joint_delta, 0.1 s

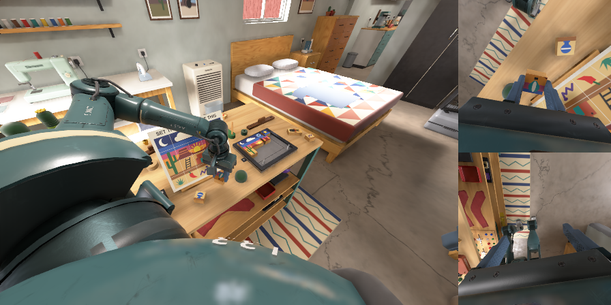R joints 114 57 -93 123 -70 97 -114, 356 -216 319, 0 0 -100, 0 -100 0, 110. L joints 89 72 -113 122 -103 70 -114, 352 309 88, 0 -1 -100, -25 97 -1, 39. Torso joints 414. Base. Head 39 44. Camera 93 52 566, 56 46 -69, 64 -77 0

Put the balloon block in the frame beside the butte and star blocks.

L535518537473556551566491 B500500500
